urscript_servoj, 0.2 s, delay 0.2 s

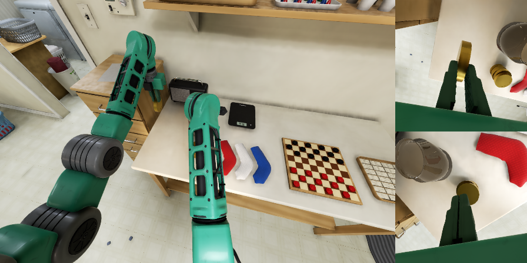R joints -44 49 29 29 143 102 14, 549 274 207, 32 20 -92, 0 -98 -21, 0. L joints 31 30 63 21 118 150 -61, 515 545 244, 0 0 -100, 53 -85 0, 14. Torso joints 422. Base. Camera 255 50 697, 45 40 -80, 67 -74 0
servoj([-0.7753, 0.8478, 0.5114, 0.4997, 2.5035, 1.7824, 0.2507]) # right
rq_move(255) # right
servoj([0.5402, 0.5211, 1.0948, 0.3685, 2.0610, 2.6175, -1.0566]) # left
rq_move(221) # left
set_torso([0.422])
set_base([0.000, 0.000, 0.0000])

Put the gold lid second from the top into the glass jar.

servoj([-0.8194, 0.7969, 0.4953, 0.5215, 2.4424, 1.6917, 0.2437]) # right
rq_move(157) # right
servoj([0.5402, 0.5203, 1.0957, 0.3685, 2.0606, 2.6179, -1.0569]) # left
rq_move(255) # left
